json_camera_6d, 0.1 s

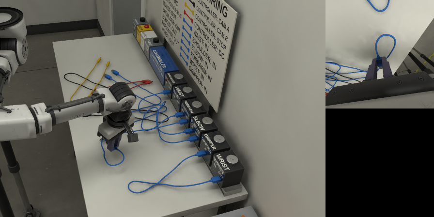R -160 118 1140, -20 68 71, -64 46 -62, 15. Base. Camera 1696, 6 -77 -64
{"arm": {"position": [-0.160, 0.118, 1.140], "rotation": [0.742, 0.577, -0.341, -0.639, 0.455, -0.620], "gripper": 0.015}, "base": [0.000, 0.000, 0.000]}

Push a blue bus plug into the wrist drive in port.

{"arm": {"position": [-0.119, 0.116, 1.123], "rotation": [0.544, 0.657, -0.522, -0.824, 0.301, -0.479], "gripper": 0.000}, "base": [0.000, 0.000, 0.000]}
